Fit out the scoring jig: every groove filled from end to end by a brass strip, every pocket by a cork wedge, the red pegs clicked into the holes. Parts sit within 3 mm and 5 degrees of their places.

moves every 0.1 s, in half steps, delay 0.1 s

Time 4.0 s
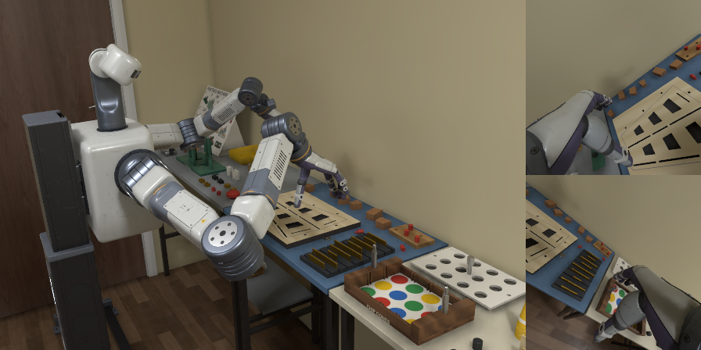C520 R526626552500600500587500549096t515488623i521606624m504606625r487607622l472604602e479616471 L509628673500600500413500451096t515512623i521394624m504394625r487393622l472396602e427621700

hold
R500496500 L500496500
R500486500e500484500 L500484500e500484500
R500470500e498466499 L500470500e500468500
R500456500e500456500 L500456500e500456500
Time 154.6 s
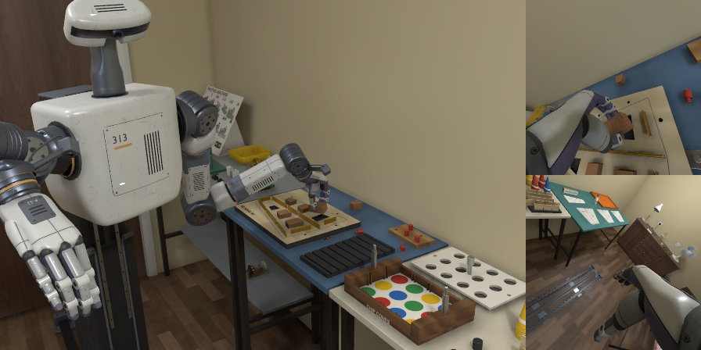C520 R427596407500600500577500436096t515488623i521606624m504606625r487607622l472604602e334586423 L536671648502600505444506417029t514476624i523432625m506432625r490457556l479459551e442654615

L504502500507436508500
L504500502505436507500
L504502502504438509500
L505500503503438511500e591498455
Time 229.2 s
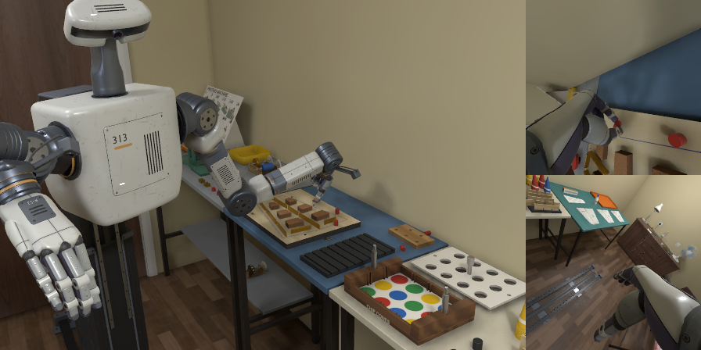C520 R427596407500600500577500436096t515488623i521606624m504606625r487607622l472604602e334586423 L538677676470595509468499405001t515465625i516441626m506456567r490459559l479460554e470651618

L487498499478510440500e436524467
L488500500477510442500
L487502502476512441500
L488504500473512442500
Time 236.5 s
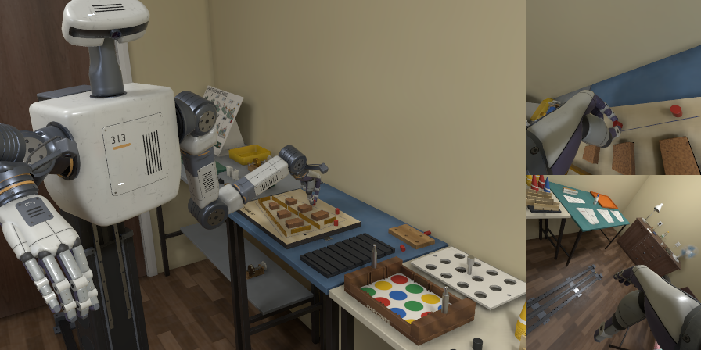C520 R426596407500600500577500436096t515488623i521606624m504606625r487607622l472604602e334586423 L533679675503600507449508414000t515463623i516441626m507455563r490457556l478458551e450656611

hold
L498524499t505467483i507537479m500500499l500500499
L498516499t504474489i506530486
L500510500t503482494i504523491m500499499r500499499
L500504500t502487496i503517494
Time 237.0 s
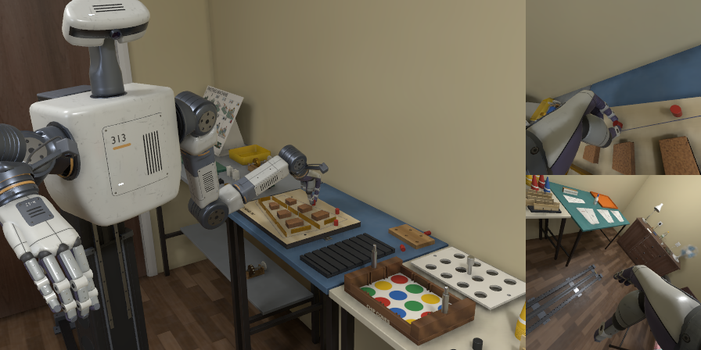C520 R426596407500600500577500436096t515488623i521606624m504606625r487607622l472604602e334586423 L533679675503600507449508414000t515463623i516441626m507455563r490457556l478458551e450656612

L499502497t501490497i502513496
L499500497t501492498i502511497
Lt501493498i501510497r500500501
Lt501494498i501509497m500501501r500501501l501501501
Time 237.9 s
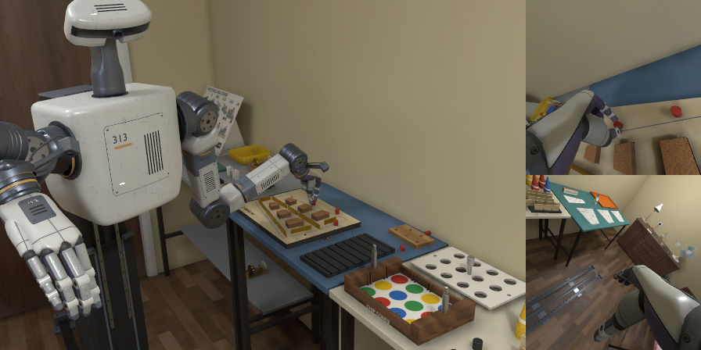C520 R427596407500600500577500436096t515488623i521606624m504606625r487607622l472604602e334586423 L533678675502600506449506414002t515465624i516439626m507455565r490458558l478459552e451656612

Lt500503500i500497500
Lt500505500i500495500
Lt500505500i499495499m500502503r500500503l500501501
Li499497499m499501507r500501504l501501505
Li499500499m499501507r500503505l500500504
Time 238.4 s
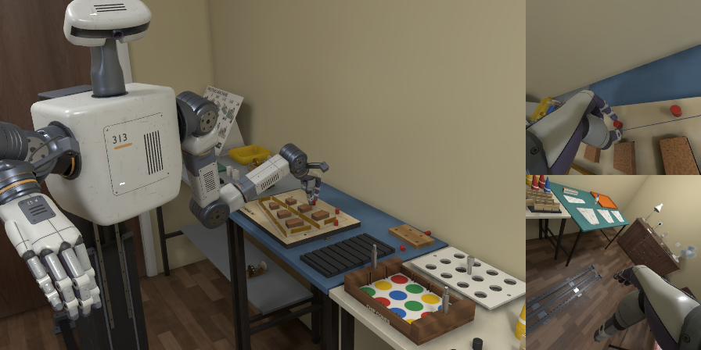C520 R427596407500600500577500436096t515488623i521606624m504606625r487607622l472604602e334586423 L533678675502600506449506414008t515468624i516436626m507455563r490458556l478459551e451656612

L503496499i500501500m500500503r500502506l500501503
L508478490500504500500m500500502l500500502
L517462477500508500500m500500502r500499503
L537464450498520499500i500501500m500501503r500500502l500500502
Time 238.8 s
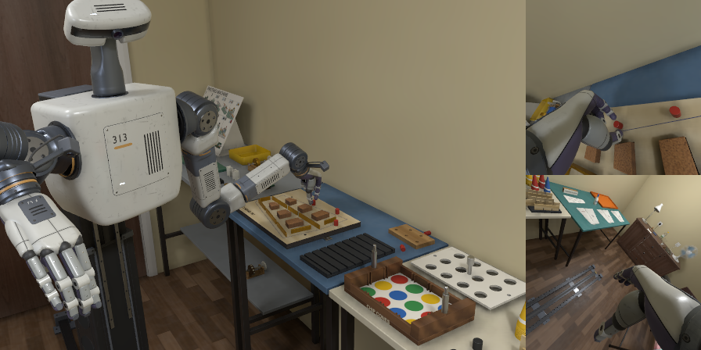C520 R427596407500600500577500436096t515488623i521606624m504606625r487607622l472604602e334586423 L534676674502600505448506415010t515471624i515434626m507457569r490460564l478460556e451656612

L560476421497530501500m500500502
L572488407499536502500m500500502l500500502e523498504
L573492405499538502500l501501502
L571496404497538501500m500499502
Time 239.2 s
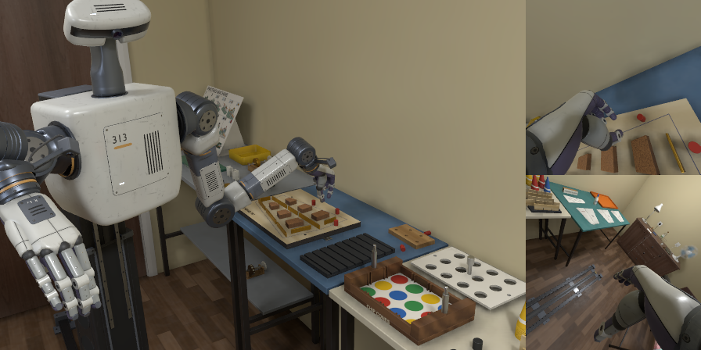C520 R427596407500600500577500436096t515488623i521606624m504606625r487607622l472604602e334586423 L545671659502600504432505426009t515471624i515434626m507458572r490460566l478460558e455655613

L571498404496538500500
L574500404497538501500
L574502404497538501500
L574504404497538501500
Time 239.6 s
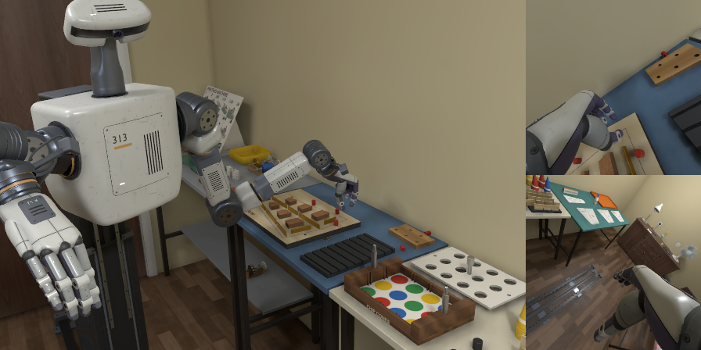C520 R427596407500600500577500436096t515488623i521606624m504606625r487607622l472604602e334586423 L560670639502600502415503448010t515471624i515435626m507457574r490460566l479461559e463655612

L570506406497538501500
L570506406499538502500
L571508404497538501500
L569510408497536501500
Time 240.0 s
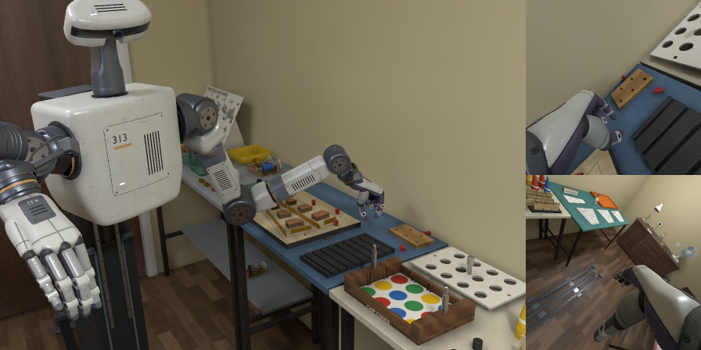C520 R427596407500600500577500436096t515488623i521606624m504606625r487607622l472604602e334586423 L575671618501600501403501474010t515471624i515435626m507457574r490460566l479461559e474653611

L566514413498534499500
L556518428500528500500
L543520444500522500500
L525524468498512499500
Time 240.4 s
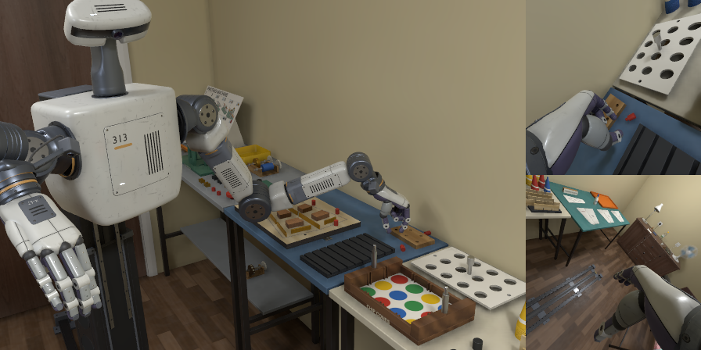C520 R427596407500600500577500436096t515488623i521606624m504606625r487607622l472604602e334586423 L589674599500600500400500499010t515471624i515435626m507457574r490460566l479461559e486649607

L510526485498506499500
L503518495
hold
hold
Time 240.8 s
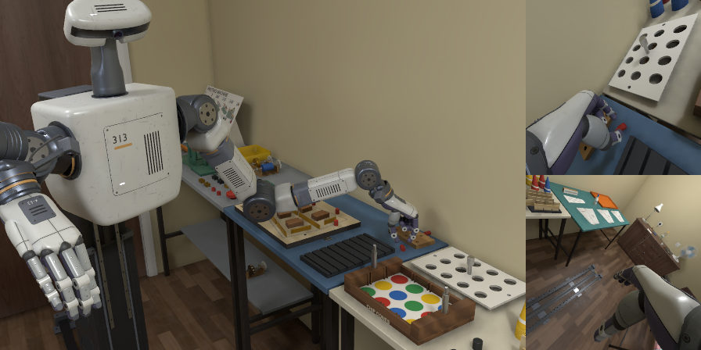C520 R427596407500600500577500436096t515488623i521606624m504606625r487607622l472604602e334586423 L592679594500600500400500505010t515471624i515435626m507457574r490460566l479461559e488649605

L499508502500496500500
L501516503500494500500
L502520501
L500520500
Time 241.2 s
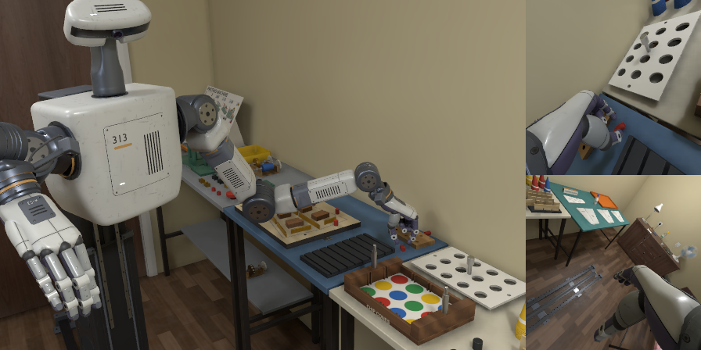C520 R427596407500600500577500436096t515488623i521606624m504606625r487607622l472604602e334586423 L592680595500600500400500503010t515471624i515435626m507457574r490460566l479461559e488649604

L500518500
L498514499
L500508500
hold
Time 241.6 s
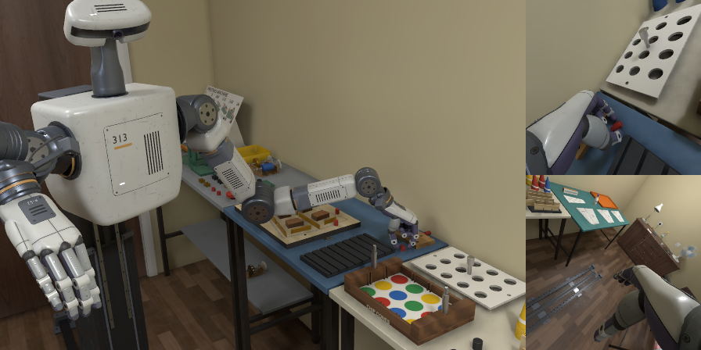C520 R427596407500600500577500436096t515488623i521606624m504606625r487607622l472604602e334586423 L592684595500600500400500502010t515471624i515435626m507457574r490460566l479461559e487650604

L500500500
hold
Lt501496500i501506500
hold
Lt500496500i500506500
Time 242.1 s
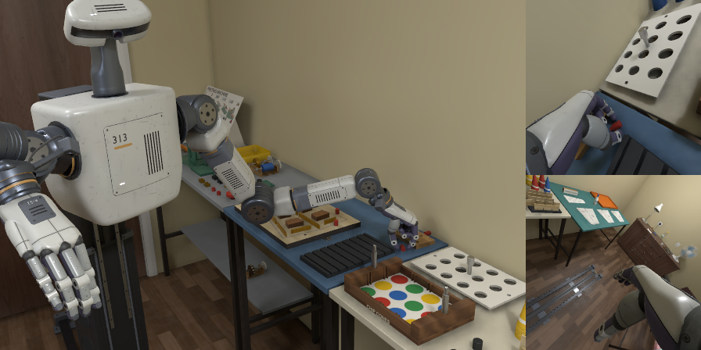C520 R427596407500600500577500436096t515488623i521606624m504606625r487607622l472604602e334586423 L592684595500600500400500502009t515470624i515435626m507457574r490460566l479461559e487650604

Lt500496500i500506500
Li501506500
Lt501498499i501504498
Lt501494498i502507497m500500498r500499498l500499498
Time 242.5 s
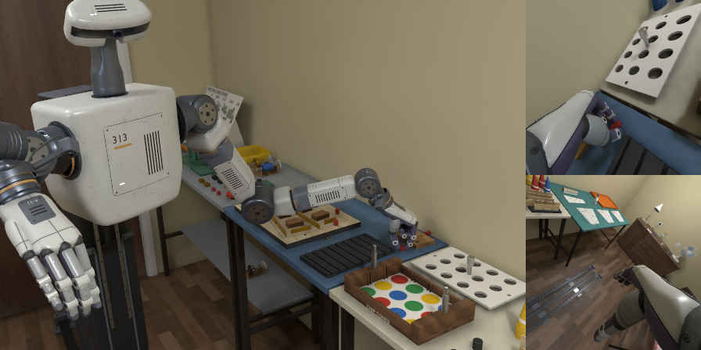C520 R427596407500600500577500436096t515488623i521606624m504606625r487607622l472604602e334586423 L592684595500600500400500502002t515467625i516441627m507457574r490460566l479461559e487650604

Li501507497m500500497r500500497l501500497
Lt501491498m500500497
Lm500500497r500500497l500500497
L500496500i501507498m500500497r500500497
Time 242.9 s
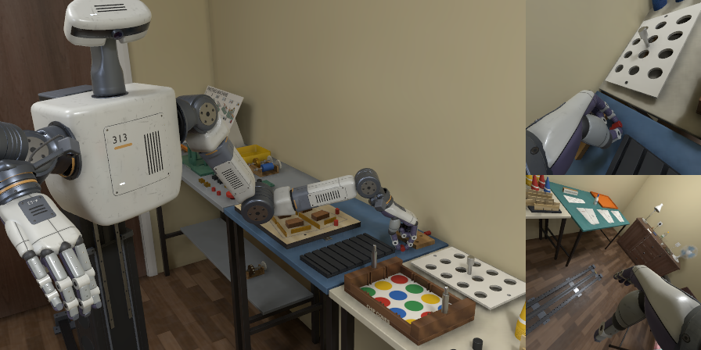C520 R427596407500600500577500436096t515488623i521606624m504606625r487607622l472604602e334586423 L592684595500600500400500502002t515467624i516442625m507457571r491460563l479461557e487650604

L500476500t500493498m500500497l500500498
L497454505m500500497r499500497l500499498
L482448533500508500500
L461458566500516500500t501493498m500500497r500499498
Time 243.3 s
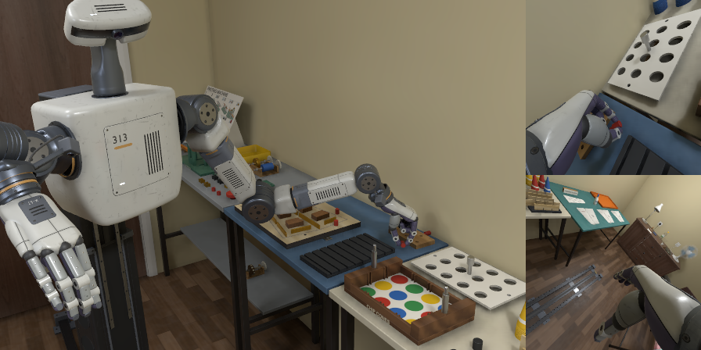C520 R427596407500600500577500436096t515488623i521606624m504606625r487607622l472604602e334586423 L592680595500600500400500502002t515466624i516442626m507456568r491460560l479461554e488649605

L448476590500520500500r500499499l500499499
L444496597499520502500
L446510598499522502500
L452518588500520500500m500499499r500499499
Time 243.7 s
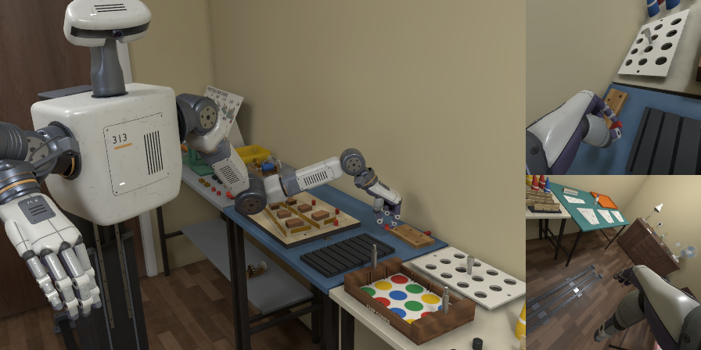C520 R427596407500600500577500436096t515488623i521606624m504606625r487607622l472604602e334586423 L584674609500600500401500514002t515466624i516442626m507456565r490459558l478459553e480647618

L461530566500514500500
L475540541500508500500
L490540518500504500500
L497536505
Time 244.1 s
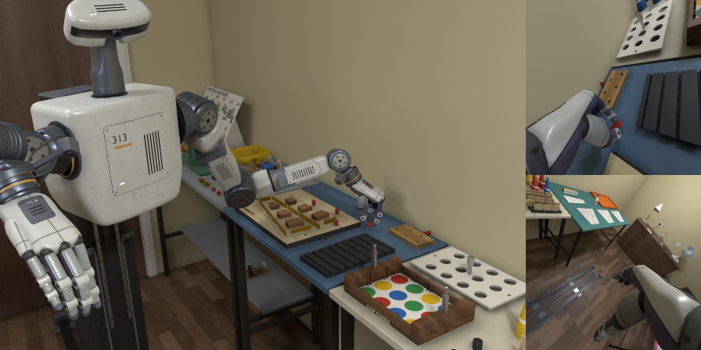C520 R427596408500600500577500436096t515488623i521606624m504606625r487607622l472604602e334586423 L574680627500600500404500526002t515466624i516442626m507455564r490458558l478459553e472646625

L500522500
hold
hold
hold
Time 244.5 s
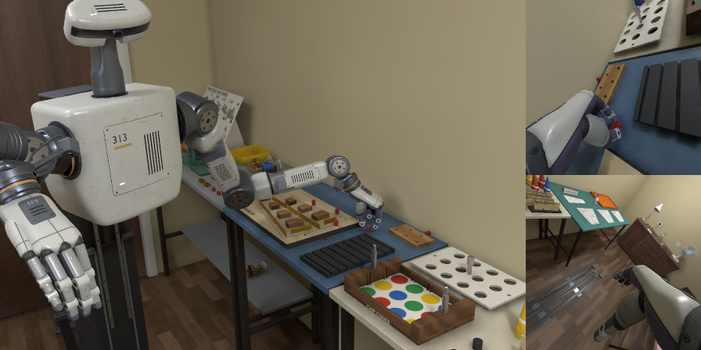C520 R427596407500600500577500436096t515488623i521606624m504606625r487607622l472604602e334586423 L574684627500600500404500527002t515466624i516442626m507455564r490458558l478459553e471647625

hold
hold
Lt500496499i500504499
Lt501500500i500501500
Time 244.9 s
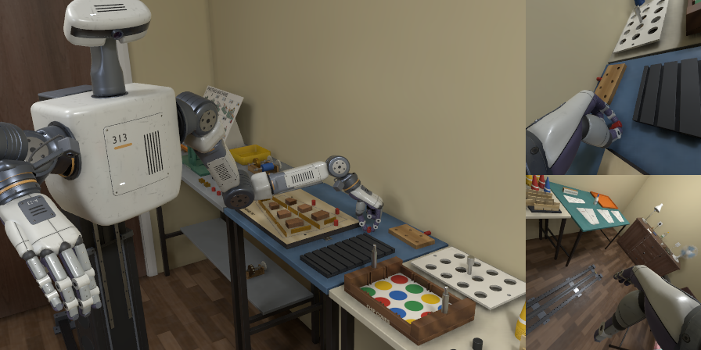C520 R427596407500600500577500436096t515488623i521606624m504606625r487607622l472604602e334586423 L574684627500600500404500527002t515466624i516442626m507455564r490458558l478459553e471647625

Lt500502500i500498500
Lt500504500i500496500
Lt500505500i499493500m500500502r500500502l500500502
Li499493500m500501505r500502503
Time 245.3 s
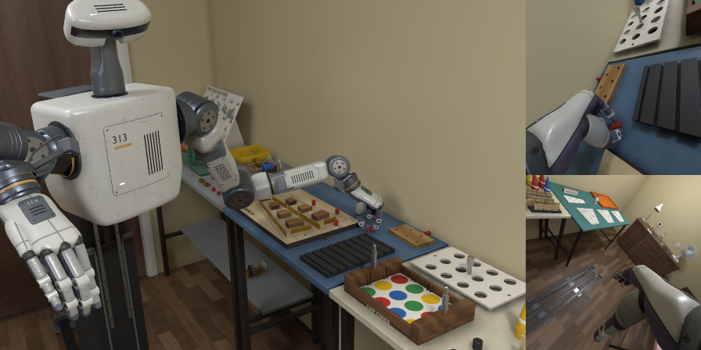C520 R427596407500600500577500436096t515488623i521606624m504606625r487607622l472604602e334586423 L574685627500600500404500527006t515469624i516440625m507455564r490458558l478459553e471647625

Lt500501500i499493500m500500504r500501506l501502503
Lm499499504l501502503
L501500498505500498500m499499503r500500504l500501504
L499500497516502495500l500500504
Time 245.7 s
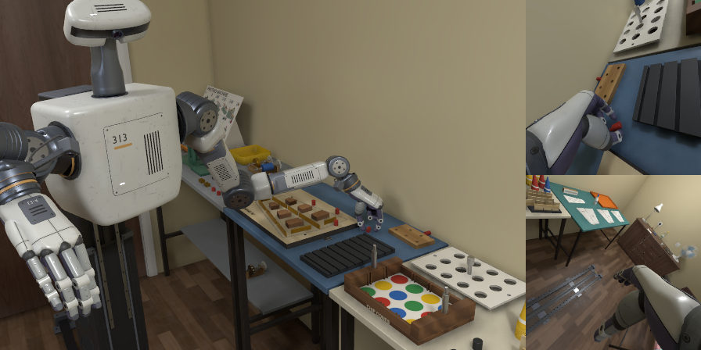C520 R427596407500600500577500436096t515488623i521606624m504606625r487607622l472604602e334586423 L574685627500600500404500527012t515471624i515433625m506455569r490460563l479461556e471647625

L497500494530504491500i500501500m500500502r500500502l500500502
L496500491543504487500t500497499i500503499m500501503e475514486
L497502489552504485500t500493498i501508498m500501500r500499498l500500498
L497504489554504484500m500500497r500500497l501500497
